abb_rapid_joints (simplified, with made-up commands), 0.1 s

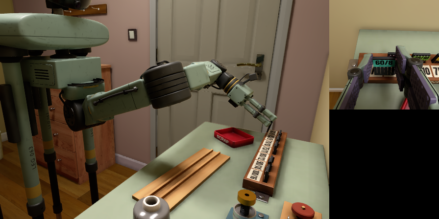R joints 22 111 -85 109 -124 97 95, 795 225 991, 81 -17 -55, -18 -98 4, 35. Torso joints 581. Base. Camera 734 -570 1226, -35 89 -29, 93 37 1
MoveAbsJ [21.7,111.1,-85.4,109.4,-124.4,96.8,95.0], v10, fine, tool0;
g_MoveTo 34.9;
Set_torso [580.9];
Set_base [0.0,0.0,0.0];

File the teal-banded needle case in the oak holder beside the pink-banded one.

MoveAbsJ [19.1,110.8,-92.2,110.1,-137.3,95.0,102.0], v300, fine, tool0;
g_MoveTo 30.1;
Set_base [0.0,-0.2,0.0];
